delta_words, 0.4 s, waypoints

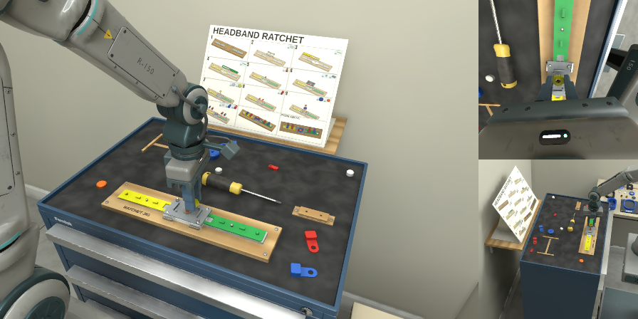R -96 478 542, 0 100 0, -25 0 -97, 22. Base. Camera 538, 0 57 82, 100 0 0

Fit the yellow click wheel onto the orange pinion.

R left 11 down 2 away 3 tipaway 0 close 22 B500500500
